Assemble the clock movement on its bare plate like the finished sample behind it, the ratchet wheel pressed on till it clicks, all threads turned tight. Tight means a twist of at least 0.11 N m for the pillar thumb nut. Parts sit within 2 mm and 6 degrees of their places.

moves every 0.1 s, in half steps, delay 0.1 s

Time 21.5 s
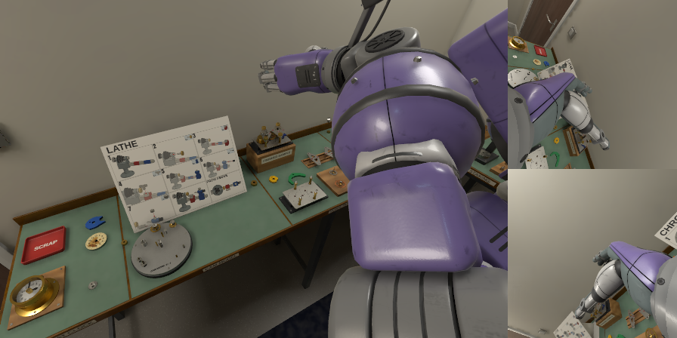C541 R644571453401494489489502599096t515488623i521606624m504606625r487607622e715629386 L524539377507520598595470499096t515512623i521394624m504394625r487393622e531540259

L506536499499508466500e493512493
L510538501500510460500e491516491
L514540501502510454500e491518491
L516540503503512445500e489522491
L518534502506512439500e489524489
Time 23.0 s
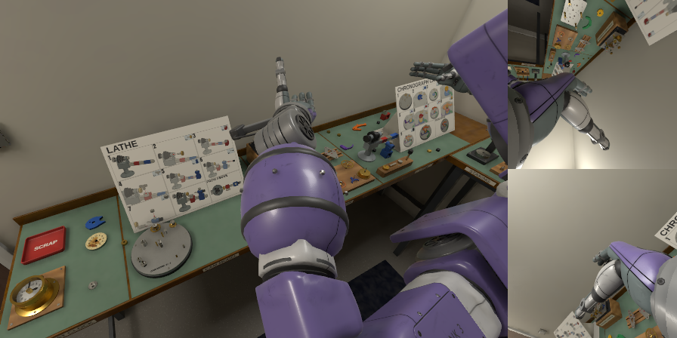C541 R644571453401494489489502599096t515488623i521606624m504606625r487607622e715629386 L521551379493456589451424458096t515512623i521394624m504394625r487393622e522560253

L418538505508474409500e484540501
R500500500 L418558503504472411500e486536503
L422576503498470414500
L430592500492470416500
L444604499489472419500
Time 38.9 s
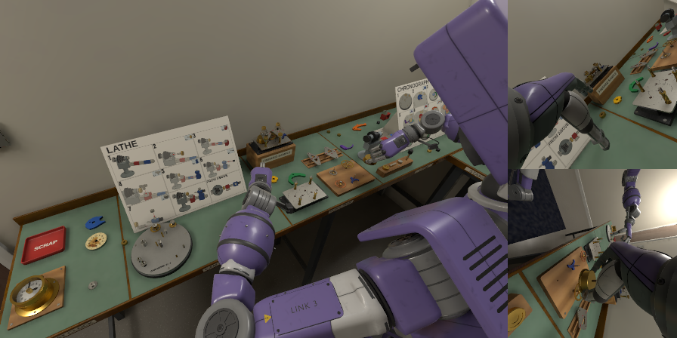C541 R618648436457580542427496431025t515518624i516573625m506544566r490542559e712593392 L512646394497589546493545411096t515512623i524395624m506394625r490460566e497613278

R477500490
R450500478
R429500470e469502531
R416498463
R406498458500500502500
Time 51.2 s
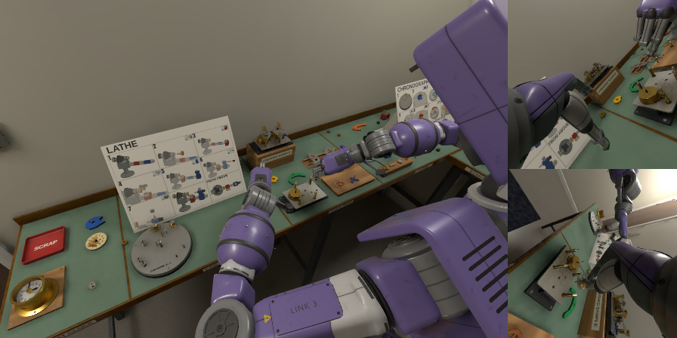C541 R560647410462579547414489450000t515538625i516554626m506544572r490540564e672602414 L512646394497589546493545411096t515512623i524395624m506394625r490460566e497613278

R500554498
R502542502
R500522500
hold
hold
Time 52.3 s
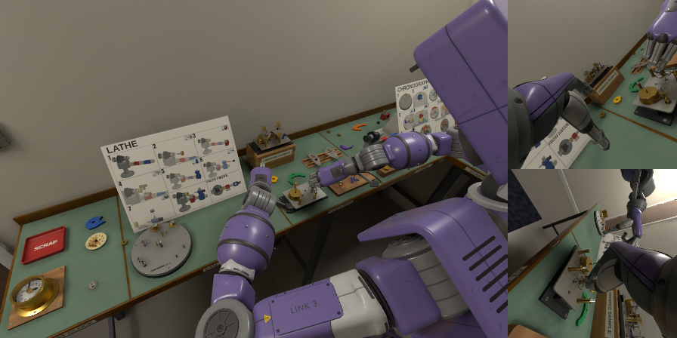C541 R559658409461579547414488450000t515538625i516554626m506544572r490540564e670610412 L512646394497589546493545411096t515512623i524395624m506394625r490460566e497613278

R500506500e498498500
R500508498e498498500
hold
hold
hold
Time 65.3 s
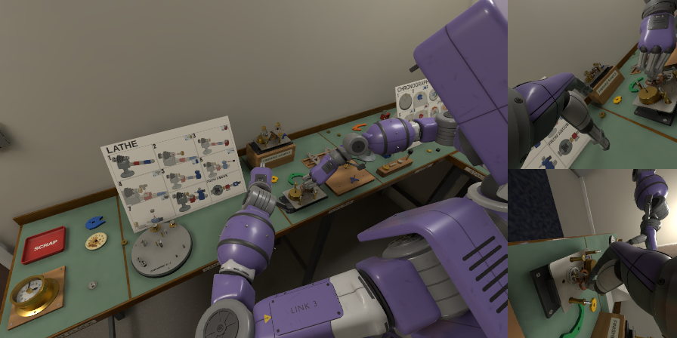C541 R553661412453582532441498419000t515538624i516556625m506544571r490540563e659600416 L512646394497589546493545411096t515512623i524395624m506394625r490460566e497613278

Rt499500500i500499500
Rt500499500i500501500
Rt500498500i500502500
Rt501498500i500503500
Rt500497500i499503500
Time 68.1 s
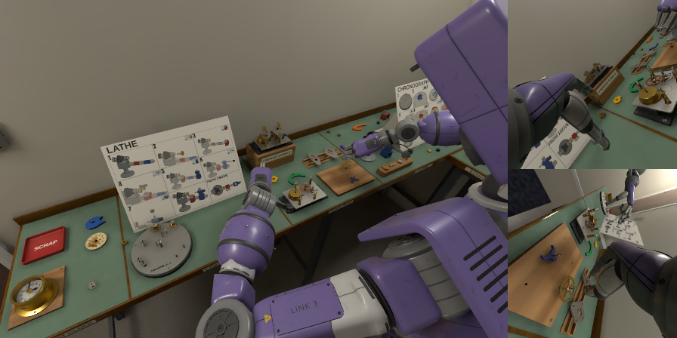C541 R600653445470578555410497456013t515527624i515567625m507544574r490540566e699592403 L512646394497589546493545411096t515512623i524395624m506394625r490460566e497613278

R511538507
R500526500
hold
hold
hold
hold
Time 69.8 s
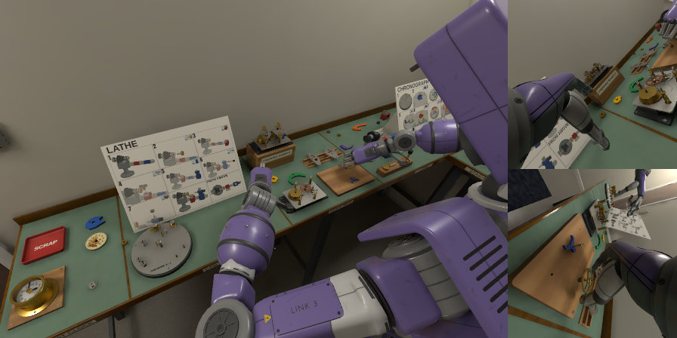C541 R603664448472577557409497459040t515509624i515584625m506544574r490540566e698596403 L512646394497589546493545411096t515512623i524395624m506394625r490460566e497613278

hold
hold
Rt500506500i500495500
hold
Ri500495500
Rt500504500i500495500
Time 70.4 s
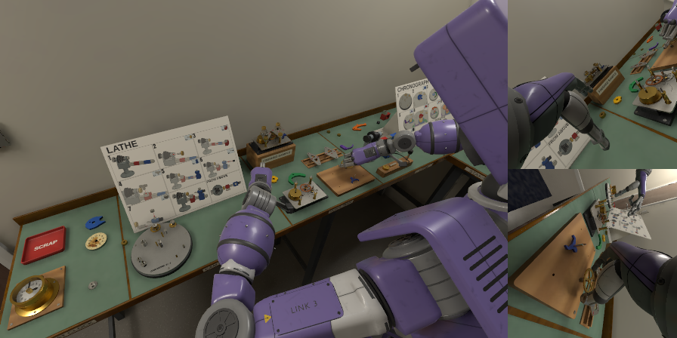C541 R603665448472577557409497459035t515513624i515580626m506544574r490540566e698597403 L512646394497589546493545411096t515512623i524395624m506394625r490460566e497613278

Rt500503500i500495500
Rt500503500i500495500
R500502500t500502500i500498500
Rm500500498r500500499
Rm500500497r500500498
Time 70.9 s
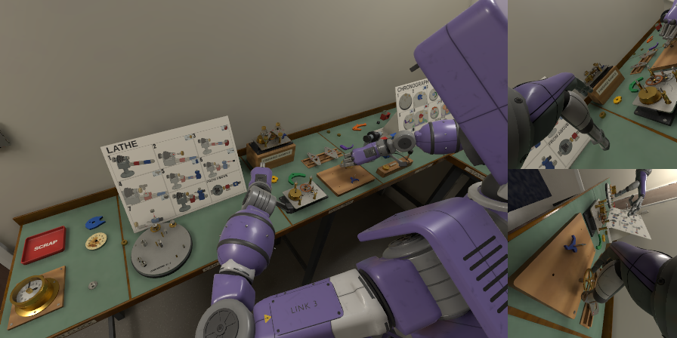C541 R603665447472577557409497459030t515515625i515576626m506544574r490540566e698597403 L512646394497589546493545411096t515512623i524395624m506394625r490460566e497613278

R500500500t501504499i501496499
Rr500501498
hold
hold
R500490500
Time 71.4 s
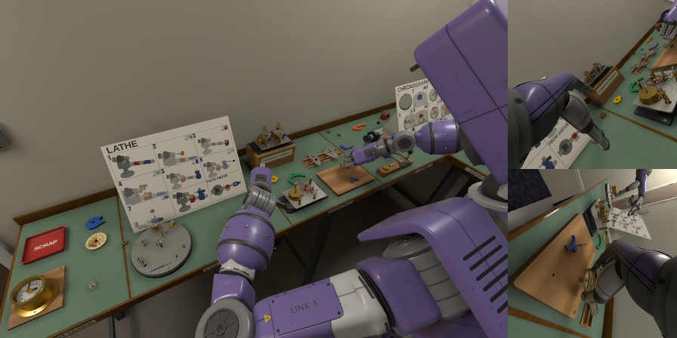C541 R603665447472577557409497459030t515515624i515576625m506544571r490541563e698597403 L512646394497589546493545411096t515512623i524395624m506394625r490460566e497613278

R500476500
R500464500i500497500m500500499r500500499
R500456500i500499500
R500446500t499501501i499500501m500500503r500499503e510478495
R500462500t499504501i499497501e506482497
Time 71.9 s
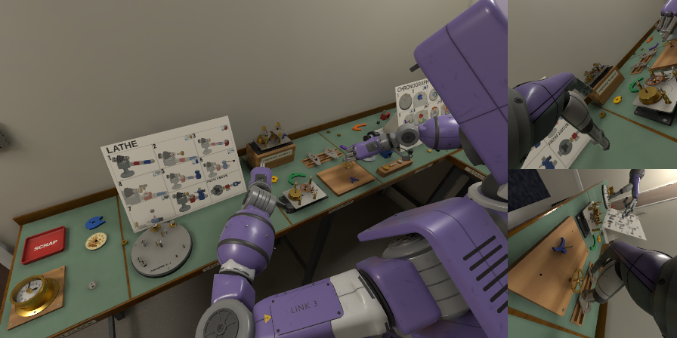C541 R603656447472577557409497459025t516519624i516573625m506544571r490541562e700594402 L512646394497589546493545411096t515512623i524395624m506394625r490460566e497613278

R500486500e502492500
Rt500505500i500494500
Rt500505500i500493500
Rt500505500i500493500 L500500500
Rt500505500i500493500
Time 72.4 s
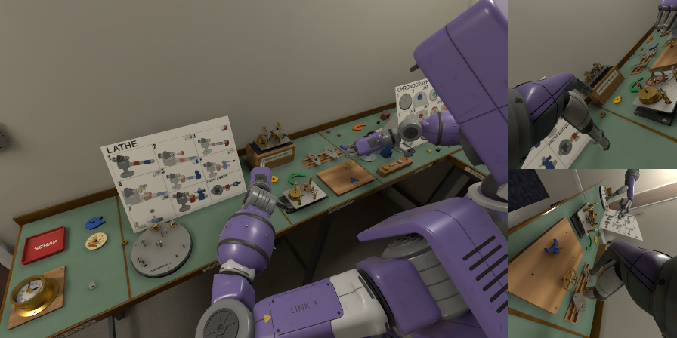C541 R603653447472577557409497459016t515525625i515566626m507544574r490540566e701592402 L512646394497589546493545411096t515512623i524395624m506394625r490460566e497613278

Rt500505500i501493500
Rt500505500i501493500
Rt500505500i501493500
Rt500505500i501493500
Rt500505500i501493499
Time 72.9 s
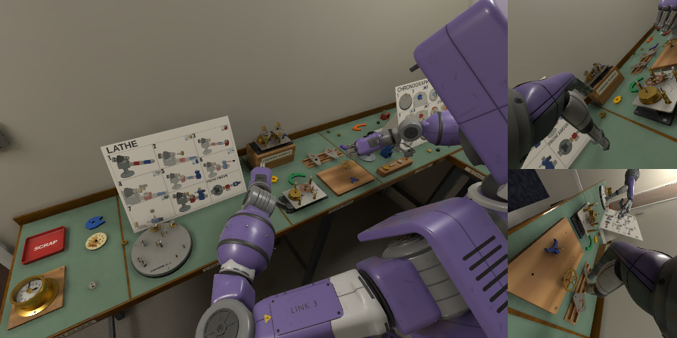C541 R603653447472577557409497459003t515532625i516556626m507544574r490540566e701592402 L512646394497589546493545411096t515512623i524395624m506394625r490460566e497613278

Rt500505500
Rt500505500
Rt500505500
Rt500506500
Rt500504499i500497499
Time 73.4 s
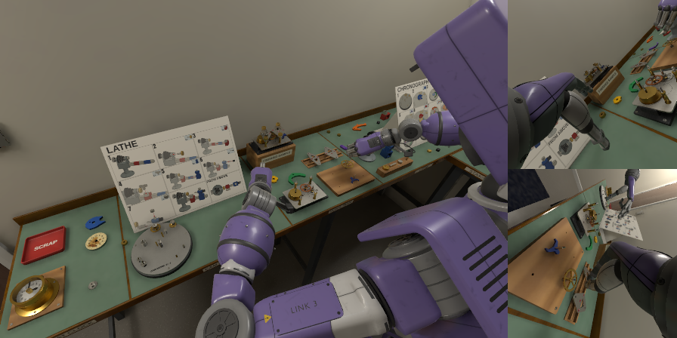C541 R603653447472577557409497459000t515538625i517551626m507544574r490540566e701592402 L512646394497589546493545411096t515512623i524395624m506394625r490460566e497613278

Rt500504499m500500498r500500499
Rr500500498
R500502500t500502499i500497499m500500498
R500504500t500493500i499508501r500500499
R500508500t500478500i498524501m500500501r500500501
R500510500t500471500i498532500m500500502r500500502
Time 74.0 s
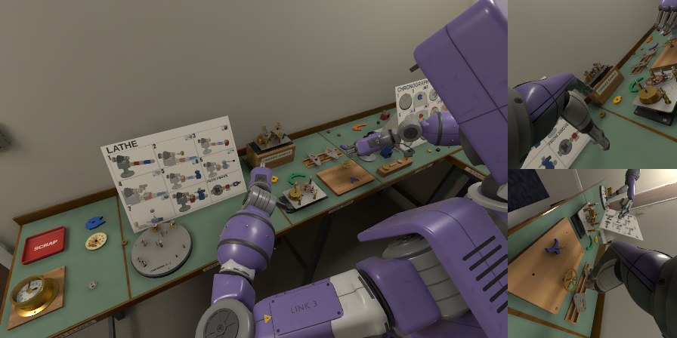C541 R603653447472577557409497459000t515537625i516554626m507544572r490540564e701592402 L512646394497589546493545411096t515512623i524395624m506394625r490460566e497613278

R500510500
R500510500t500487499
R500510500
R500510500
R500508500
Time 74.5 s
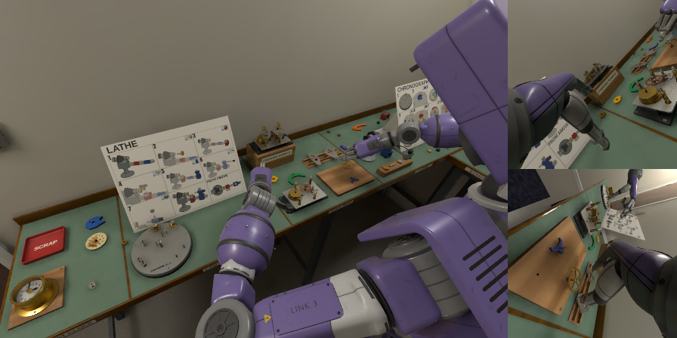C541 R603656447472577557409497459039t515510624i514584626m507544574r490540566e700593402 L512646394497589546493545411096t515512623i524395624m506394625r490460566e497613278

R500508500
R500510500
R500510500
R500508500
R500506500
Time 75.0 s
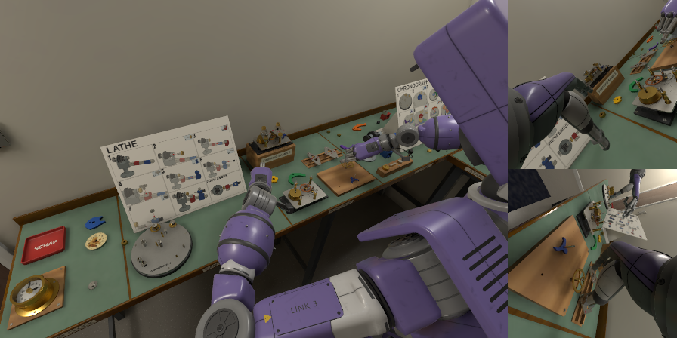C541 R603659447472577557409497459040t515509624i514584626m507544574r490540566e700594402 L512646394497589546493545411096t515512623i524395624m506394625r490460566e497613278

R500506500
hold
hold
hold
R500512500
R500524500
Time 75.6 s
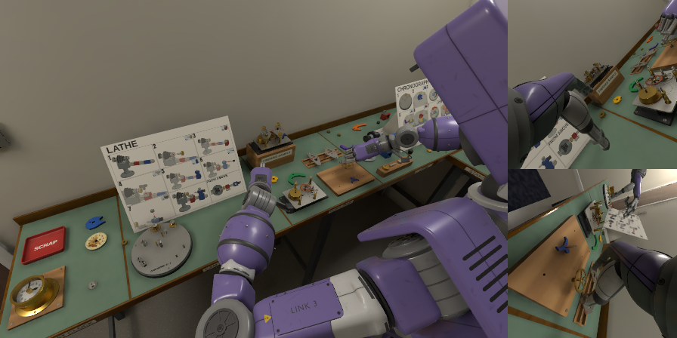C541 R603660447472577557409497459040t515509624i514584626m507544574r490540566e699594403 L512646394497589546493545411096t515512623i524395624m506394625r490460566e497613278

R500526500
R500520500
R500512500
hold
hold
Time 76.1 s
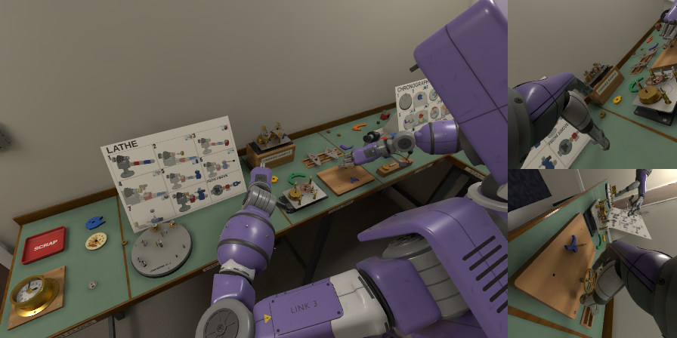C541 R603665447472577557409497459040t515509624i514584626m507544574r490540566e698597403 L512646394497589546493545411096t515512623i524395624m506394625r490460566e497613278

hold
Rt500506500i500496500
hold
Rt500506500i500496500
Rt500504500i500495500
Rt500503500i500494500
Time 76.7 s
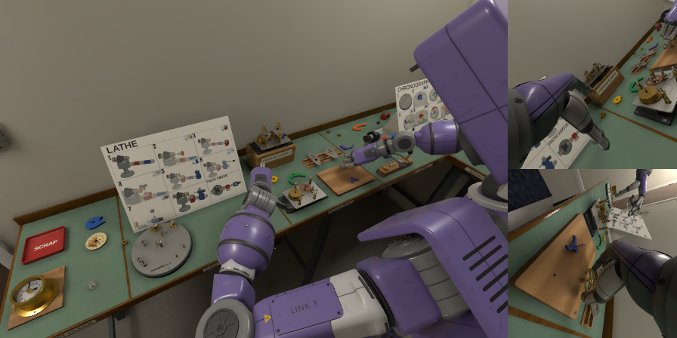C541 R603665447472577557409497459032t515515624i514580626m507544574r490540566e698597403 L512646394497589546493545411096t515512623i524395624m506394625r490460566e497613278

Rt500503500
Rt501501500i501497500
Rt501503499i501497499m500500498r500500498
Rt500505499i501495499m500500497r500500497
hold
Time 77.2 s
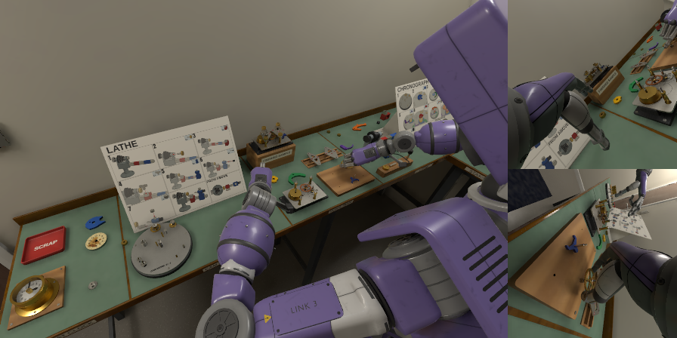C541 R603665447472577557409497459030t515516624i515577625m507544573r490540565e698597403 L512646394497589546493545411096t515512623i524395624m506394625r490460566e497613278

Ri500496500m500500498r500501498
hold
hold
R500490500
R500476500
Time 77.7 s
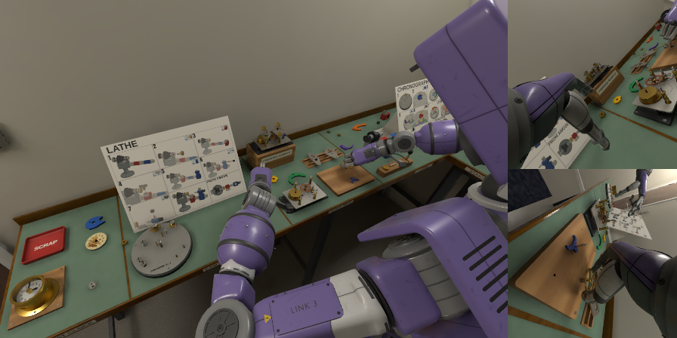C541 R603665447472577557409497459029t515516624i515577626m507544570r490541562e698597403 L512646394497589546493545411096t515512623i524395624m506394625r490460566e497613278

R500464500
R500454502
R500444500i500496499m500500499r500500499e510476495
R500440500t500502501e510474495
R500452500t500502501i500496500m500500504r500499504
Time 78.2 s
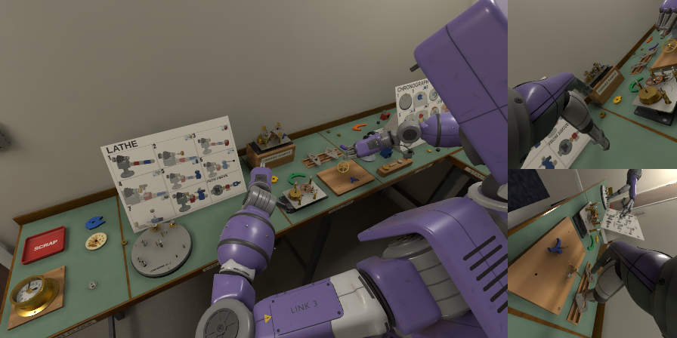C541 R603653447472577557409497459023t515520624i515572625m507544570r490541562e700593402 L512646394497589546493545411096t515512623i524395624m506394625r490460566e497613278

R500482500t500503501
Rt500504500i500497501
Rt500505500i500496500
R500500500t500505500i500495500 L500500500
Rt500505500i500495500
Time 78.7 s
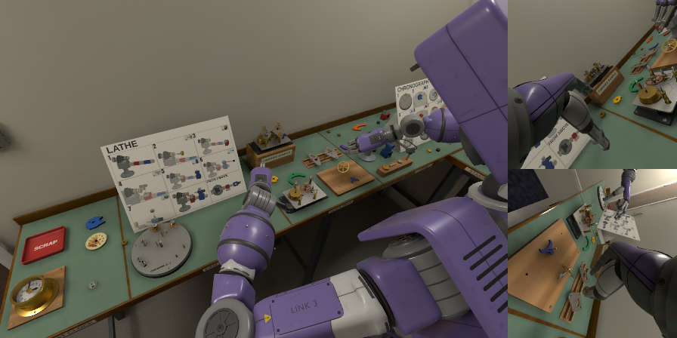C541 R603649447472577557409497459015t515525624i515567625m507544574r490540566e701591401 L512646394497589546493545411096t515512623i524395624m506394625r490460566e497613278

Rt500505500i500495500
Rt500505500i501495500
Rt500504500i501495500
Rt500505500i501495500
Rt500505500i500495500
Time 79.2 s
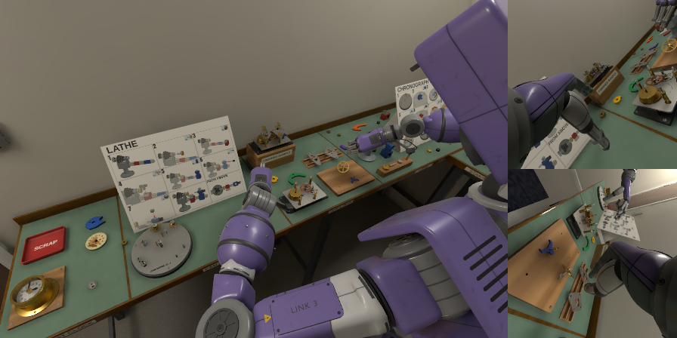C541 R603649447472577557409497459005t515532625i516560626m507544574r490540566e701591401 L512646394497589546493545411096t515512623i524395624m506394625r490460566e497613278

Rt500505500i500495500
Rt499505500i500495500
Rt500505500i501495500
Rt500505500
Rt500503499i500496499
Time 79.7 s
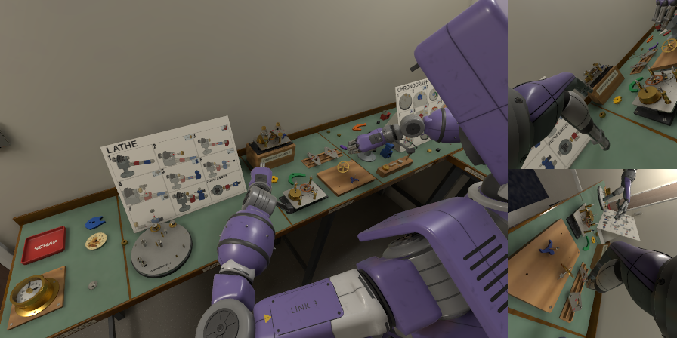C541 R603649447472577557409497459000t515539625i516553626m507544574r490540566e701591401 L512646394497589546493545411096t515512623i524395624m506394625r490460566e497613278

Rt501505498i501494498m500500498r500500498
Rt500505498m500500497r500500497
Rm500500497
R496502496501498494500t500504499
R483508490510496473500t500500499i499500500m500499500
R472512482518494454500t500495500i499506500m500499502r500500502
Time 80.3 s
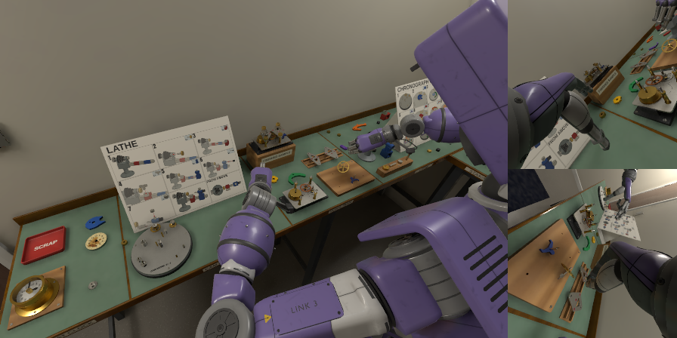C541 R602649447473577557409499458000t515540624i517551626m507544571r490540563e701590402 L512646394497589546493545411096t515512623i524395624m506394625r490460566e497613278

R468512481521494448500t500492500i499509500m500500503r500500503
R468512481521494446500
R468514483521494448500i499506500
R470514483521494448500e397480536
R472518482521494448500e386480529
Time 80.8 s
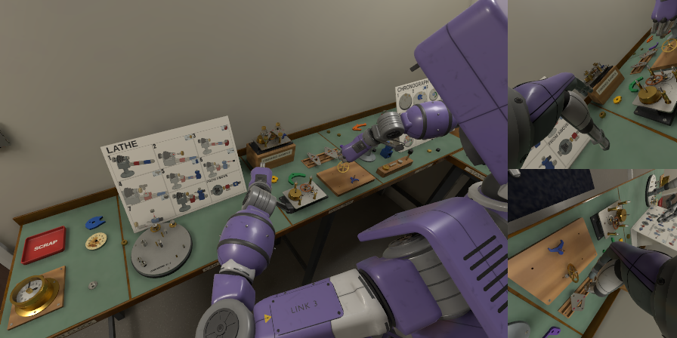C541 R596652443504571570423547457005t515533624i516560626m507544574r490540566e681586412 L512646394497589546493545411096t515512623i524395624m506394625r490460566e497613278

R477520486520494454500
R491526495510498473500
R506528501
R508516503500500500500
hold
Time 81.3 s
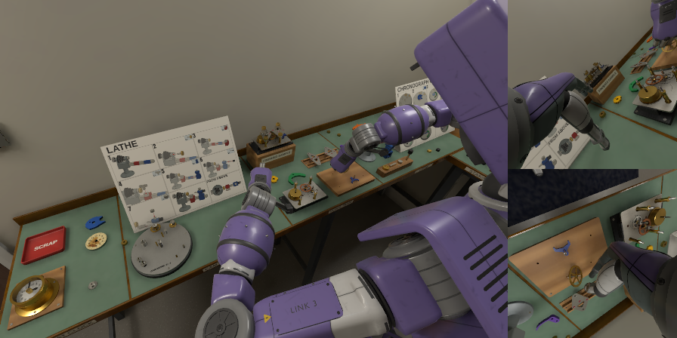C541 R592658441522557579443573463006t515532624i515561626m507544574r490540566e662585417 L512647394497589546493545411096t515512623i524395624m506394625r490460566e497613278

hold
hold
hold
R506516503
R511532505498500502500
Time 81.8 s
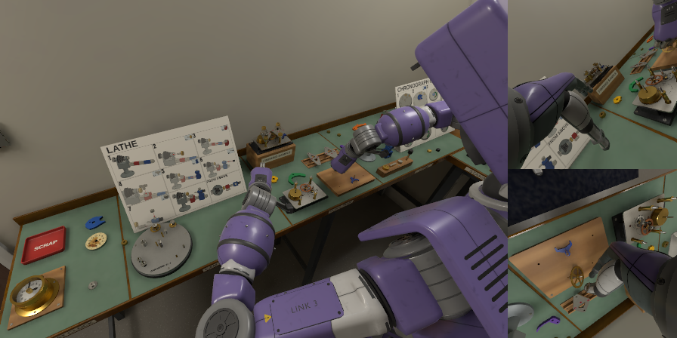C541 R593658441521557579443573463006t515532624i515561626m507544574r490540566e662585417 L512646394497589546493545411096t515512623i524395624m506394625r490460566e498613278

R511532505
R509524505
R504512504
hold
hold
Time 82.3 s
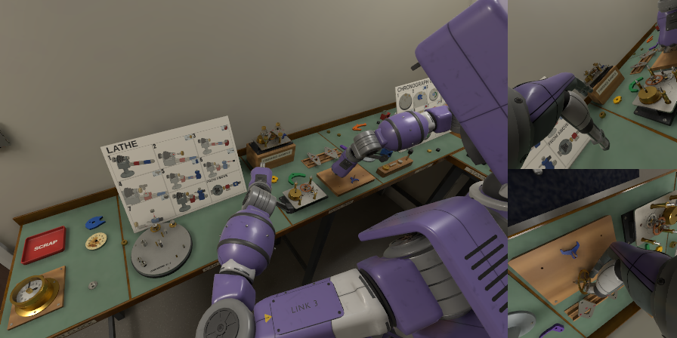C541 R595665442521558579442572462006t515532624i515561626m507544574r490540566e664589416 L512646394497589546493545411096t515512623i524395624m506394625r490460566e498613278

Rt500503500i500497500
Rt500505500i501495500
Rt500505500i501495500
Rt500505500i501494500
Rt500504500i500495500
Rt500505500i500495500
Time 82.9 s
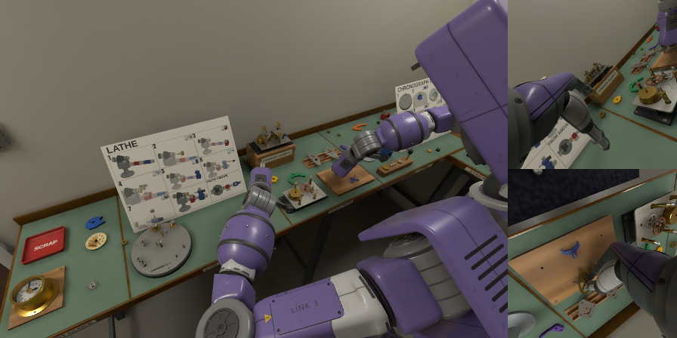C541 R595665442521558579442572462000t515537625i516555626m507544574r490540566e664589416 L512646394497589546493545411096t515512623i524395624m506394625r490460566e498613278

Rt500503499i500497499
Rm500500498r500500498
hold
Ri500500499m500500497r500500497
Rt501504499
